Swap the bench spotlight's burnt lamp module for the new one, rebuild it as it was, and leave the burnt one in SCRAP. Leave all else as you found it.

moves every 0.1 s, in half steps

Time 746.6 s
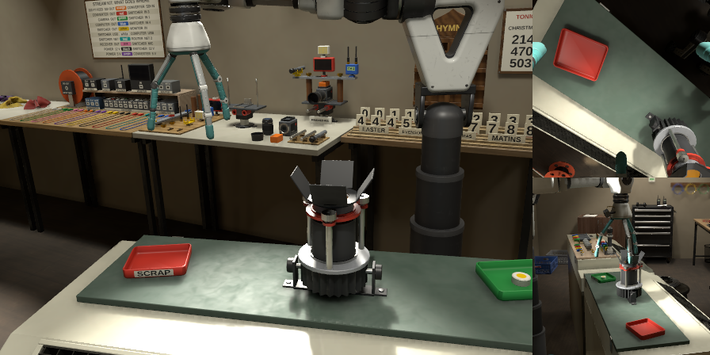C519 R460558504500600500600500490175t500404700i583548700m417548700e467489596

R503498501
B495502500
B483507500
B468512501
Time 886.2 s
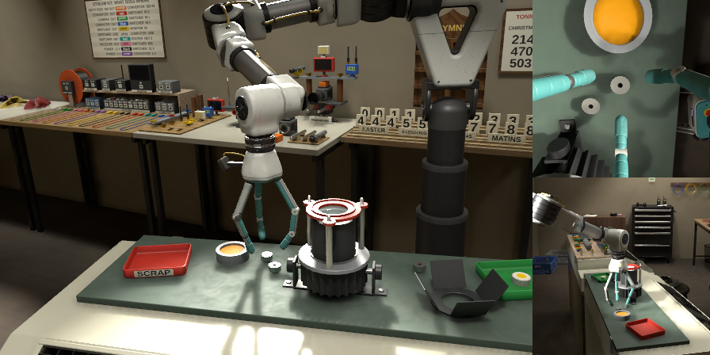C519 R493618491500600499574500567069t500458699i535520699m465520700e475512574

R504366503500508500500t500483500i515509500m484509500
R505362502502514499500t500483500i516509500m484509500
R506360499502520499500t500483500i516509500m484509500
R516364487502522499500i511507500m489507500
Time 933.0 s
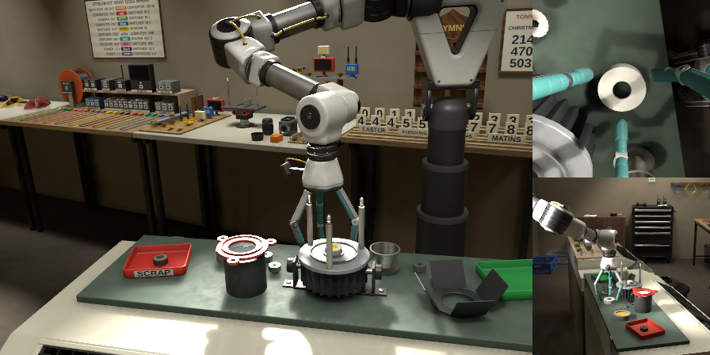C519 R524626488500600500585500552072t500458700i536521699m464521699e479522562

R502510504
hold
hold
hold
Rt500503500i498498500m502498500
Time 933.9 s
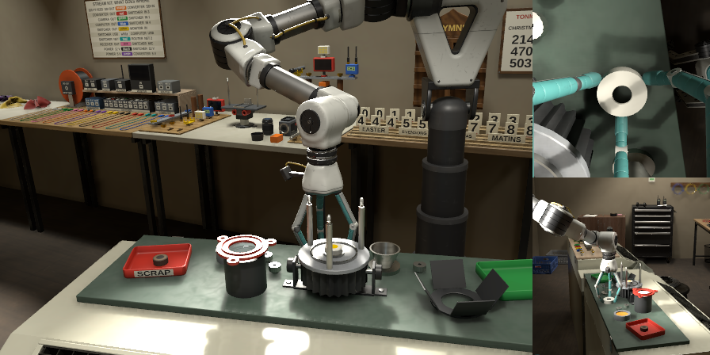C519 R523628489500600500585500552052t500469700i529517700m471517700e479522562

R501496502t500508497i490494497m510494497
R501486502t500513496i483490495m517491495
R501472502i483490495m517491495
R503440501
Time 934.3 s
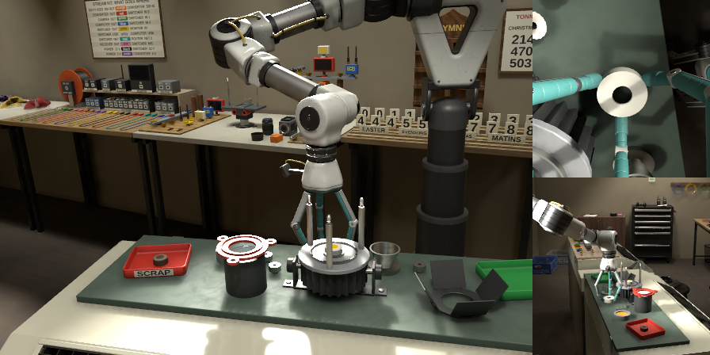C519 R523625489500600500585500552050t500470699i528516699m472516699e479522562

R504410503m517490496
R503382501
R503368501
R501362502
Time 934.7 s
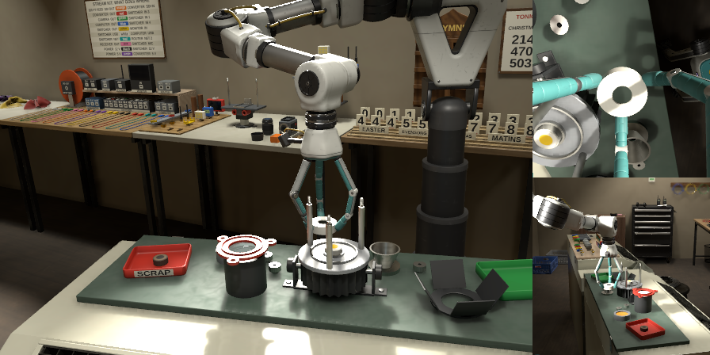C519 R523607488500600500586500552050t500470699i528516699m472516699e477516565

R504362503
R504362503500506500500
R504362498500512500500
R505370479502520499500e500468484
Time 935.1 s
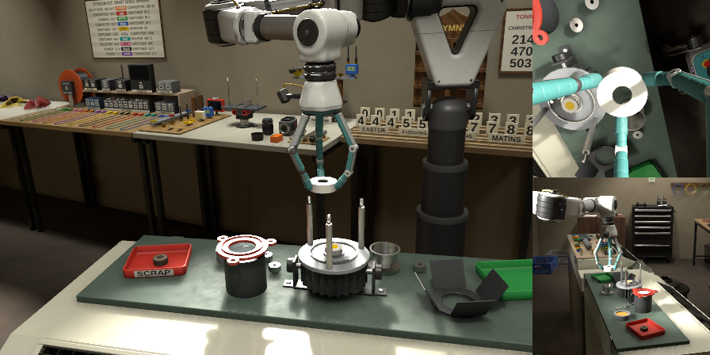C519 R523585488500600499587500548050t500470699i528516699m472516699e476509567

R506384453503524501500e508476457
R508418418503526501500e520488425
R512456393501526502500
R512500381500524500500
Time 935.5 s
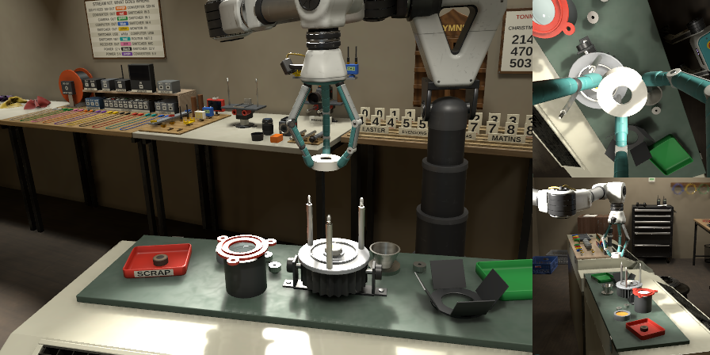C519 R524572475500600500594500535050t500470699i528516699m472516699e478507556

R513536386500522500500
R510576415
R507604446498508501500
R504622477
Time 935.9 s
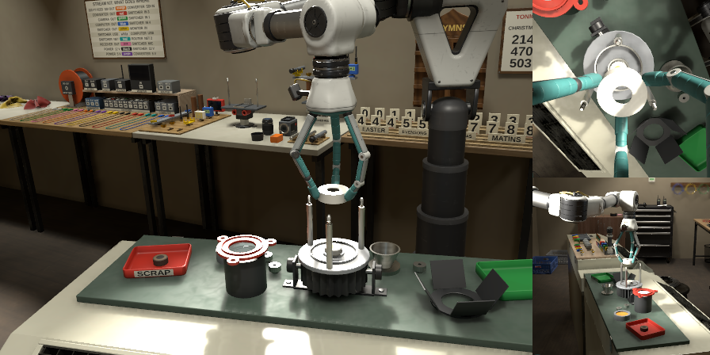C519 R526582461501600501596499528050t500470699i528516699m472516699e485512543

R502622495
R503602501e505532502
R501574502
R501542502
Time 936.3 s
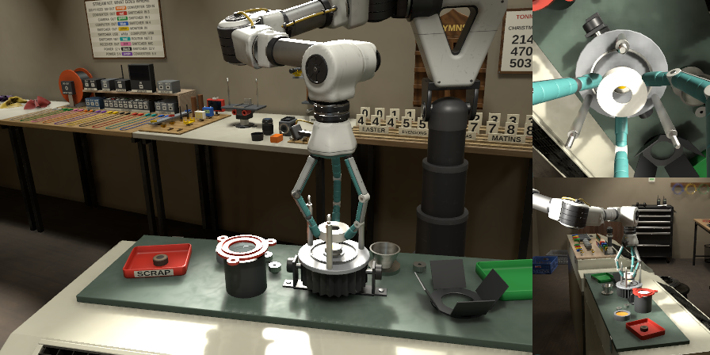C519 R525601460500600500596500527050t500470699i528516699m472516699e486518543

hold
hold
hold
hold
R503508501
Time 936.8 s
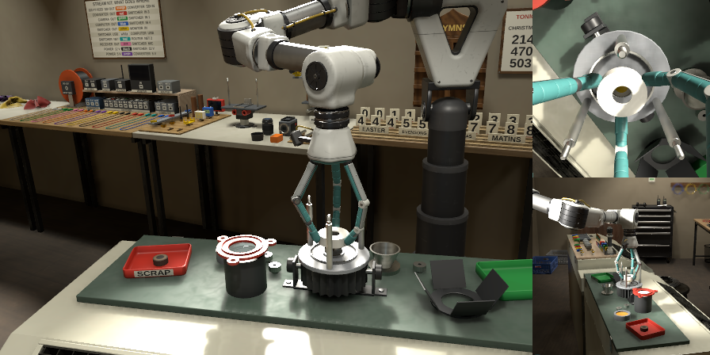C519 R525603460500600500596500528050t500470699i528516699m472516699e486519543

R503520501
R503528501
R503530501
R504524503
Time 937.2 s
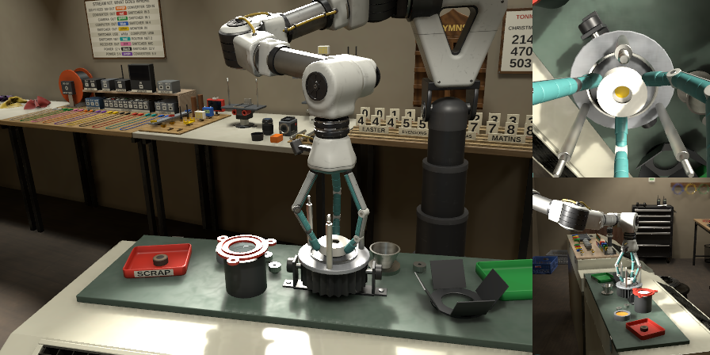C519 R525608460500600500596500527050t500470699i528516699m472516699e487521543

R504516503
R504508503
hold
hold
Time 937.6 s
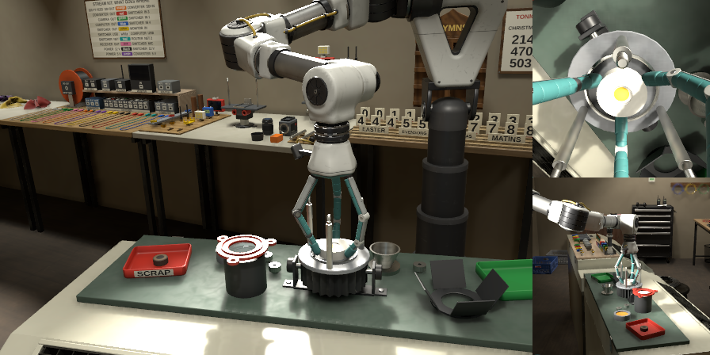C519 R525609460500600500596500528050t500469699i528516699m472516699e487522543

Rt500509499i488492497m513493497
Rt500503499i496497499m504498499
Rt500499500i501500500m499500500
Rt500499500i501501500m499501500
Rt500498500i501501500m498501500
R502494504t500498500i502501500m498501500
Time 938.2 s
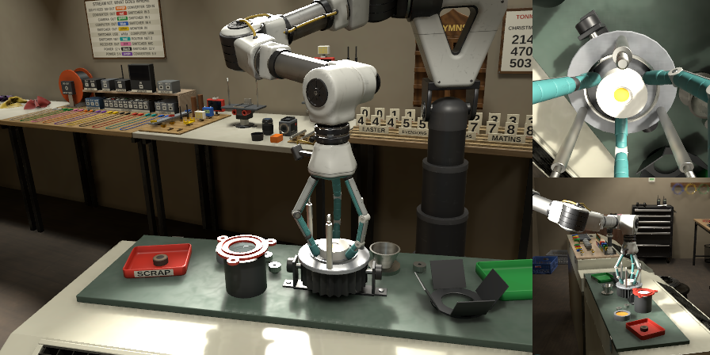C519 R525610460500600500596500528054t500467699i530517699m470517699e487522543

R502476504t500494500i505503500m495503500
R501452502t500489500i509506500m491505500
R503414501
R503382501t500494501
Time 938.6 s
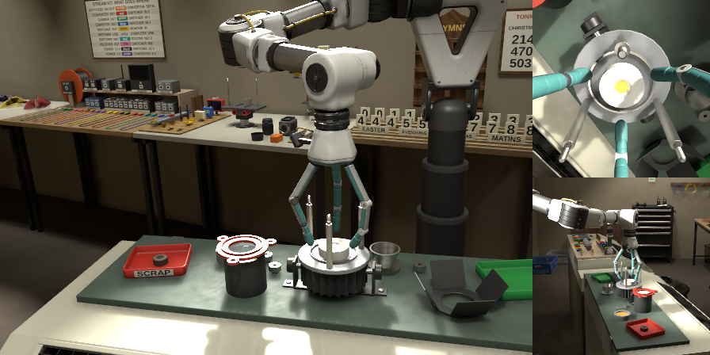C519 R525601460500600500596500528075t500456699i538522699m462522699e487520543

R504360503m498501501
R509356509500502500500
R536376524500516500500e493456499
R567408543502532499500
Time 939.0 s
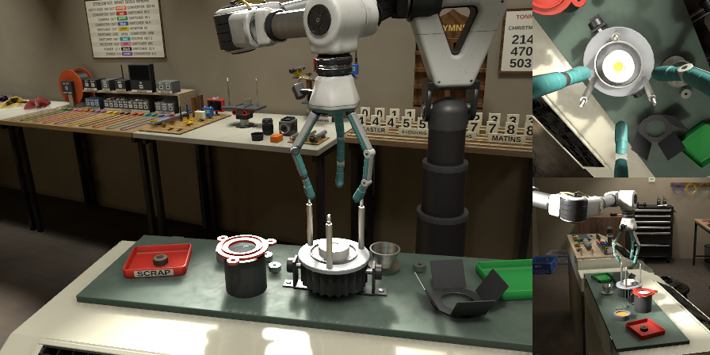C519 R528580462500600499597500523078t500455700i539523699m460523700e485513543

R595456562503554501500
R610498572503566501500
R611540574503568501500
R602570565500558500500
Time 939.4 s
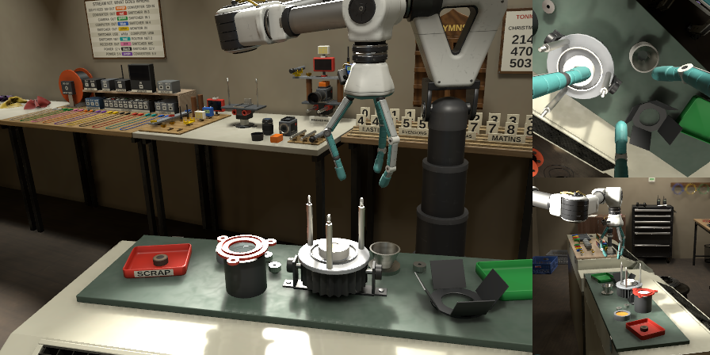C519 R545580472499600500599501489078t500455700i539523699m460523700e486512542

R577600549499540498500
R550622532
R525636516e509552509
R511636508
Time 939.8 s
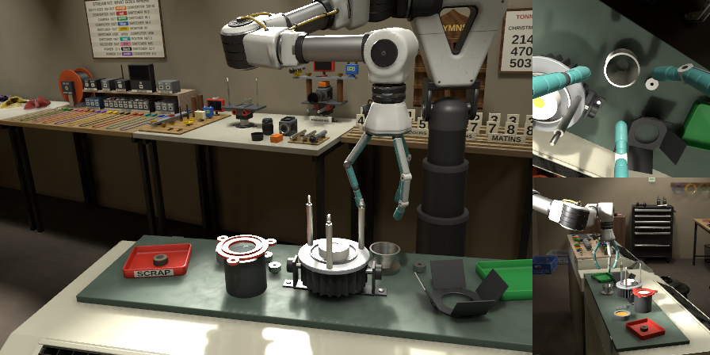C519 R553600477500600500597500476078t500455700i539523699m460523700e488521542

R505614504500500500500
R502586504
R502548504
hold
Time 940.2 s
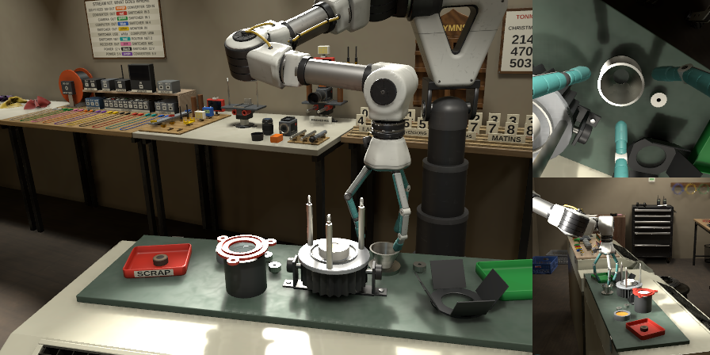C519 R553614478500600500597500476078t500455700i539523699m461523700e489527542

hold
hold
hold
R503512501
R502528499
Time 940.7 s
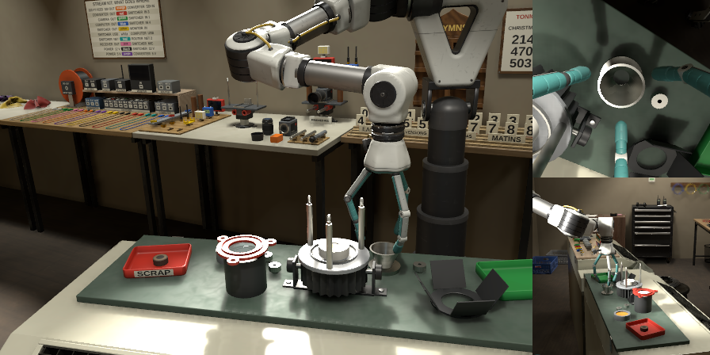C519 R553615478500600500597500476078t500455700i539523699m460523700e490528542

R502548499
R502558499
R501554502
R502540504
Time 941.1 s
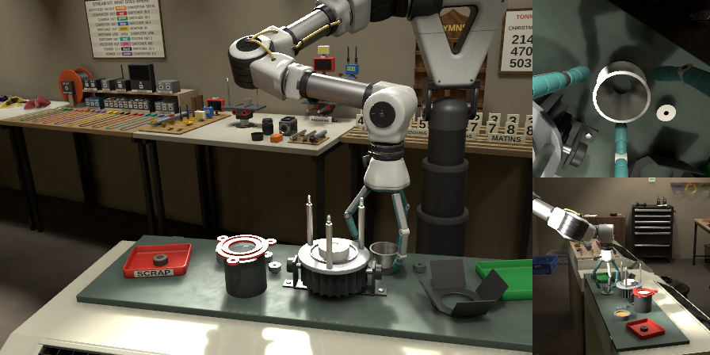C519 R553624477500600500597500476078t500455700i539523699m461523700e491532542

R502522504
hold
R503500501
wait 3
Rt500503500i498498501m503499500
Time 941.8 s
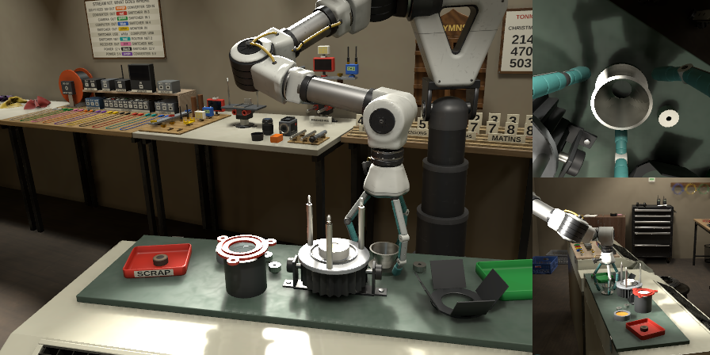C519 R553626478500600500597500476077t500455700i539523699m461523700e492533542

Rt500509500i493496501m507496500
Rt500512500i490494501m511494500
Rt500512500i489494500m511494500
R503498501t500513500i489494500m511494500
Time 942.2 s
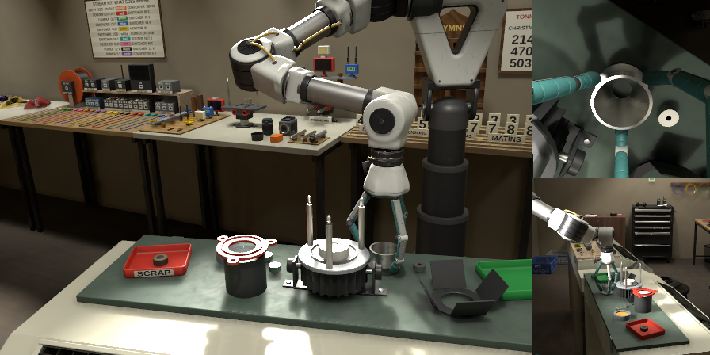C519 R553626478500600500597500476051t500469700i528516700m472516700e492533542

Rt500513500i489493500m511493500
Rt500513500i489493500m511493500
R503494501t500504499i496497499m504497499
R503484501t500506497i490495496m509495496
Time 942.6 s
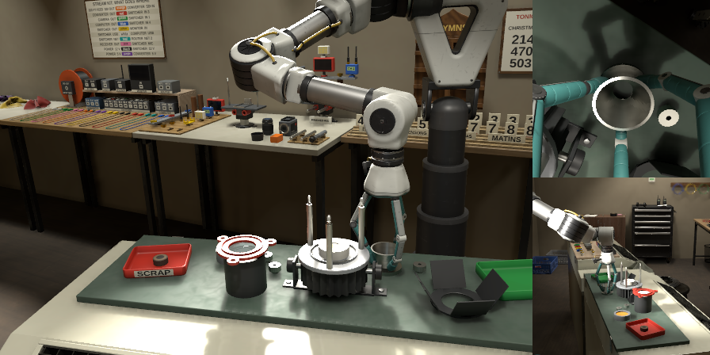C519 R553626477500600500597500476033t500479700i521512701m479512701e492533542

R503468501t500511495i484491493m516491493
R501434502t500513495i482490493m518491493
R502402504t500512496m517492494
R502374504t500511497e479444500
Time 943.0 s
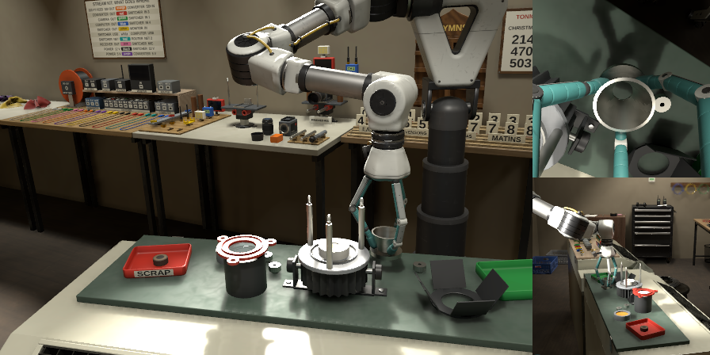C519 R553615477500600500597500476031t500480698i520511699m480511699e490530542

R504360503500498500500
R504364503500490500500i483491494
R501372502502482499500
R491382496503472501500
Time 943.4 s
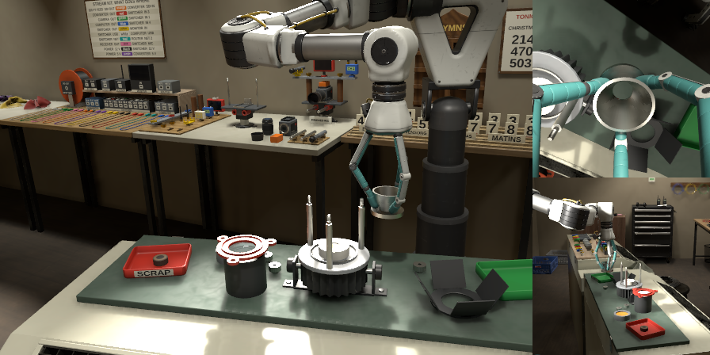C519 R553596477500600499598500480031t500480698i520511699m480511699e487520542

R479388486503464501500
R461400474501460502500
R443414463500458500500m518493494
R427432454500458500500
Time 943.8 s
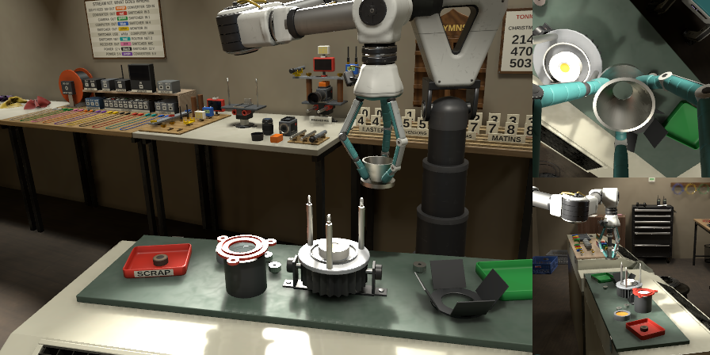C519 R547579474500600500600500501031t500480698i520511699m480511699e486513541

R415450449500458500500
R410470444500462500500
R412494443500468500500e496488505
R427538454499480503500
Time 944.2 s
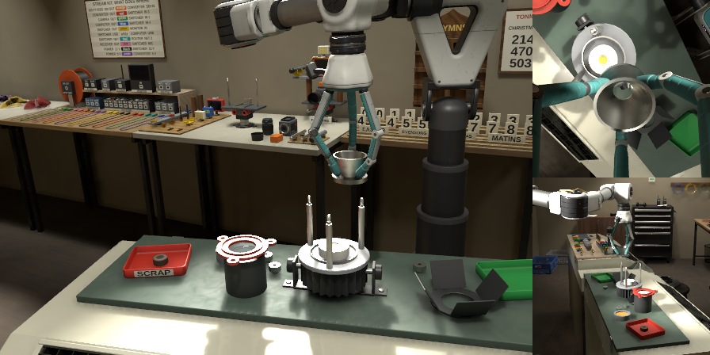C519 R531574463501600501597499525031t500480698i520511699m481511699e485510542

R446582468
R470616482
R487626493498498501500
R497608499
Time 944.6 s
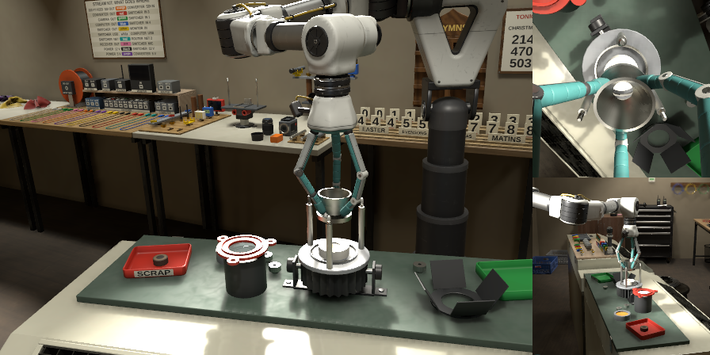C519 R525592460500600501596500528031t500480698i520511699m481511699e486515542

R504580503
R504546503
Rt500510498i482492494m518494495
hold
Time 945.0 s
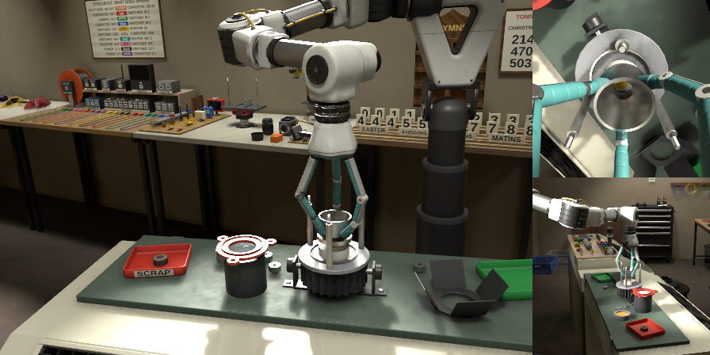C519 R526601460500600500596500528031t500481699i520512699m481512699e487519543

hold
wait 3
R499510503
R498522501
R498528501
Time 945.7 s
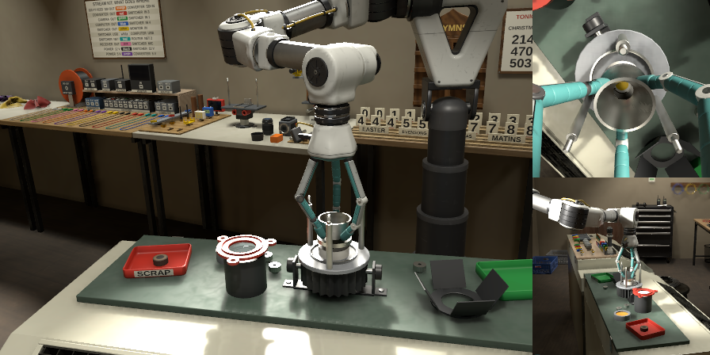C519 R525602460500600500596500528031t500481699i520512699m481512699e487520543

R501524502
hold
Rt500509497i481492493m518493494
hold
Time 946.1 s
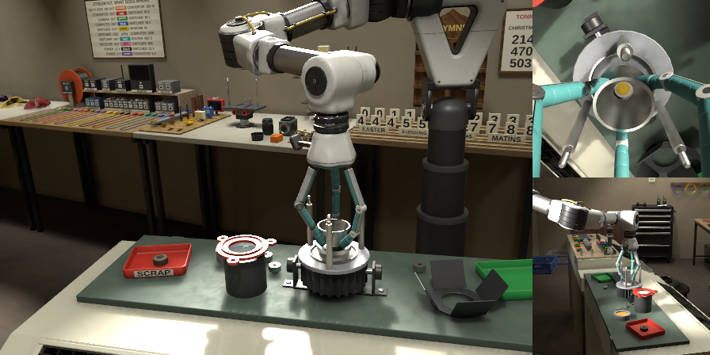C519 R525605460500600500596500528031t500481699i520512699m481512699e487521543

hold
Rt500505499i490496498m509497498
Rt500500501i500500501m500500501
Rt500499500i501500500m499501500
Rt500498500i501501500m498501500
Ri502501500m498501500
Rt500497500i502502500m498502500
Rt500489500i508505500m492505500
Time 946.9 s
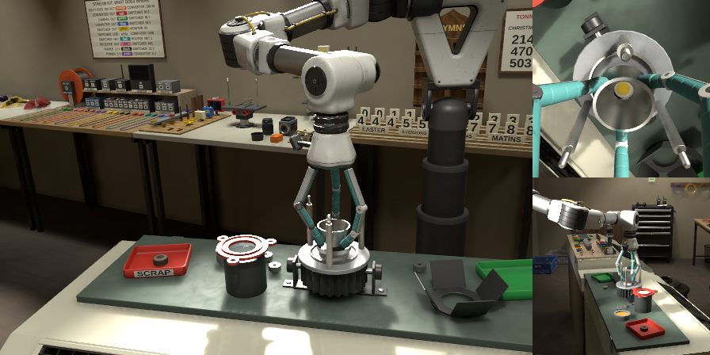C519 R525605460500600500596500528036t500478699i522513699m479513699e487521543

R502498504t500481500i515509500m485509500
R502484504t500475500i522512500m478512500
R502462504t500482500i525514500m477512500e494478501
R503424501t500486500i516509500m485508500
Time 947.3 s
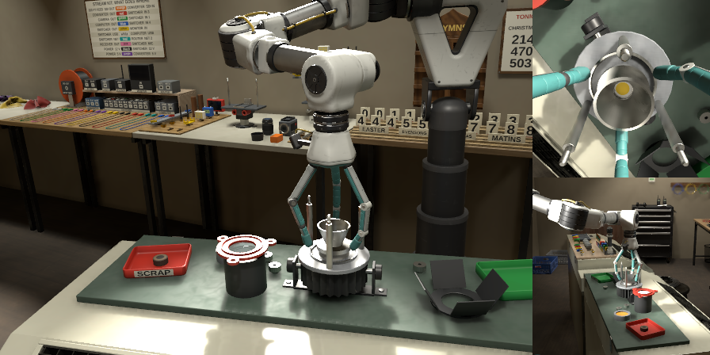C519 R525603460500600500596500528087t500452699i544525699m457525699e487520543

R501392502t500487500i511506500m489506500
R496370502t500485501i509505501m490506501
R487368505t500488500
R456388508i503502500
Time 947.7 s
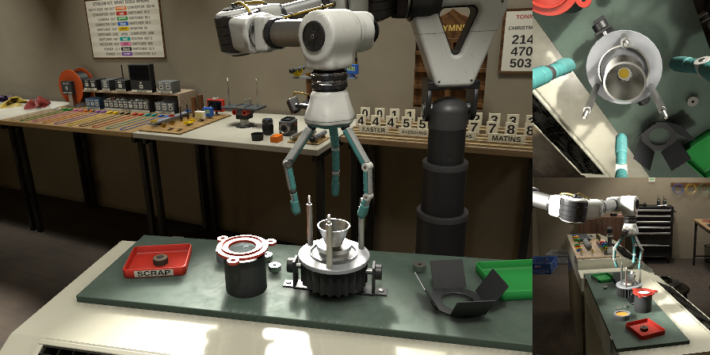C519 R524585460500600499596500528119t500435700i558533700m443533700e485513543

R420418512
R388456516
R374486516
R370512517
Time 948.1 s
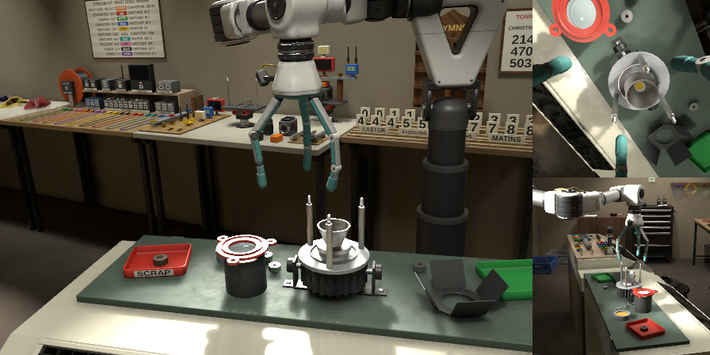C519 R508575462500600500596500528122t500433699i558533699m442534700e481509550

R373530517e483496539
R385554515
R402576513
R434600509
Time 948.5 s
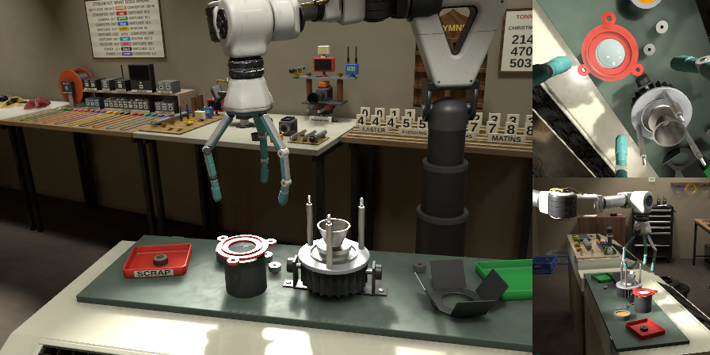C519 R489583464501600500596499528122t500433699i558533699m442534700e479509556

R464610506
R489598504
R499574503
R502540504
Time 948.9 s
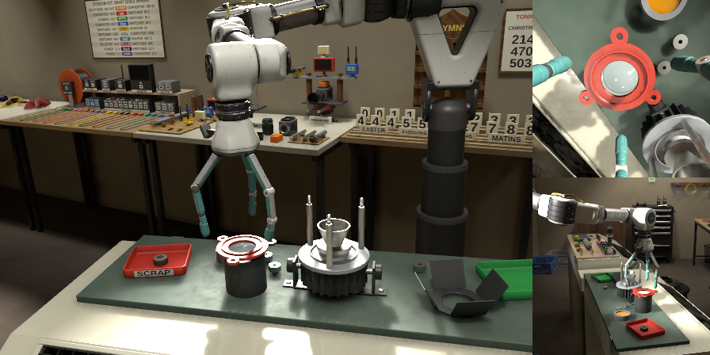C519 R484600464500600500596500528122t500433699i558533699m442534700e479514556

R502518504
hold
hold
hold
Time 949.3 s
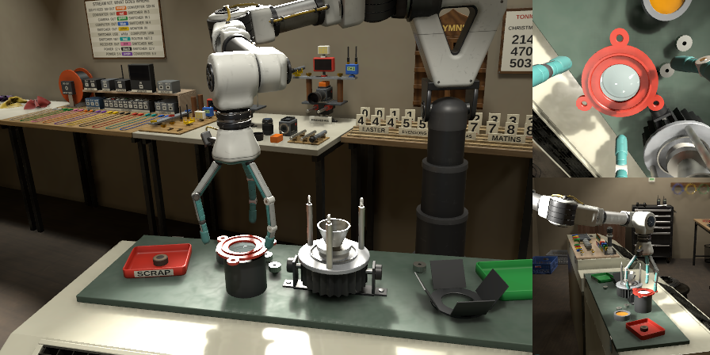C519 R484602464500600500596500528122t500433699i558533699m442534700e480515556

R504512503
R504530503
R504560503
R503582501
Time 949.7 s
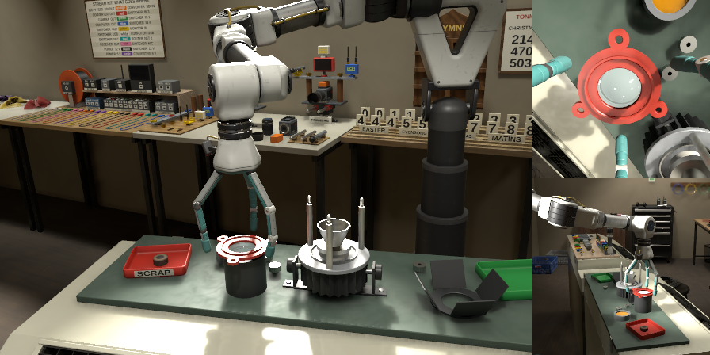C519 R484609465500600500596500528122t500433699i558533699m442534700e480516555

R503590501e514530483
R504584503e514528483
R502564504e511520483
R502544504e509518491
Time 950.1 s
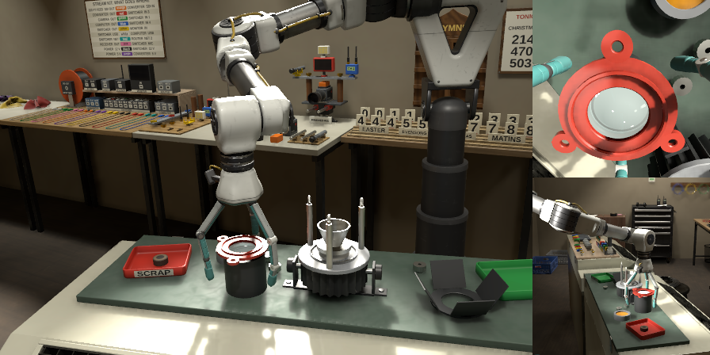C519 R484622464500600500596500528122t500433699i558533699m442534700e482521553

R501522502
hold
hold
hold
Rt500504500i497498500m501499499
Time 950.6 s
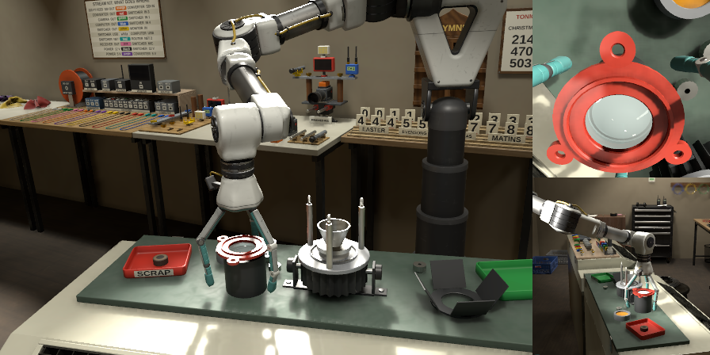C519 R484624464500600500596500528122t500433699i558533699m442534700e482522552

Rt500509500i492496500m506497499
R504496503t500513500i489494500m510494499
Rt500513500i489494500m511494500
Rt500513500i489494500m511493500
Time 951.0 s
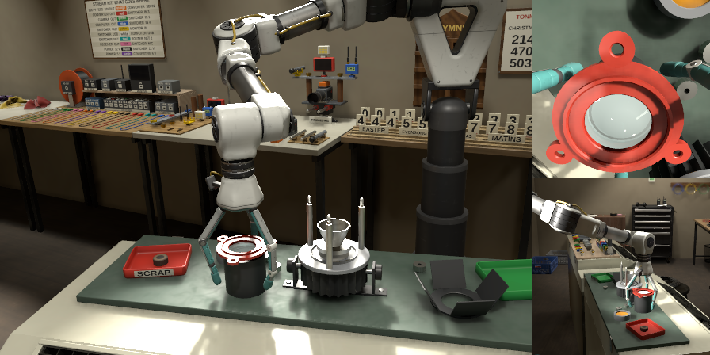C519 R484624464500600500596500528094t500448699i546527699m453527699e482522553

Rt500512500i489494500m511494500
Rt500512500i490494500m511494500
Rt500505500i496497500m510495500
Rt500499500i501500500m500500501
Rt500506499i492495499m507496499
R504486503t500514498i483490497m515491497
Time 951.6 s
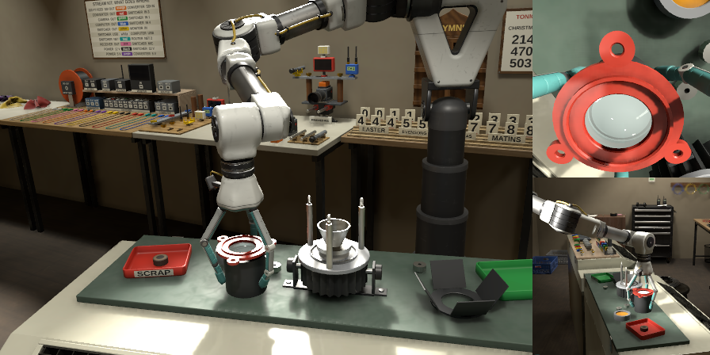C519 R484624464500600500596500528076t500456699i539523699m462522700e482522553

R504468503t500519497i477486496m522487496
R503432501m521488496
R503394501
R501364502
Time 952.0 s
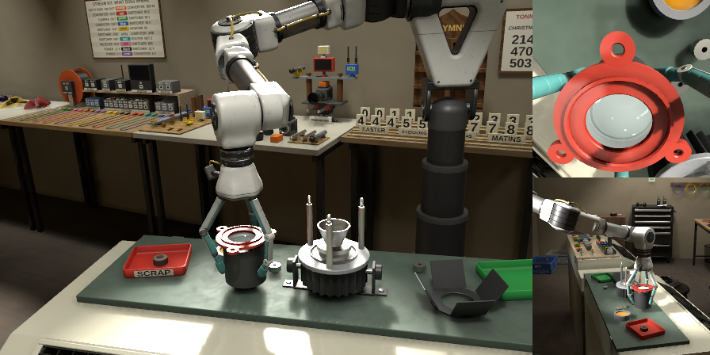C519 R484619465500600500596500528073t500457699i538523699m463522699e481519554

R505352502i478486495
R516350500
R533356498e494460501
R557366496e499464489
